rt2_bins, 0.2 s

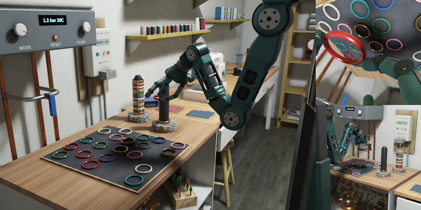R 449 -126 205, 49 10 -87, -34 94 -8, 88, tips 0 -71 154, -1 -1 146, -73 42 153. Base. Camera 224 960 523, 21 -93 -30, -98 -22 0

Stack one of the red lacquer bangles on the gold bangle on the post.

0 128 97 148 128 128 128 109 128 128 128 128 128 128 128 128 128 128 128 128
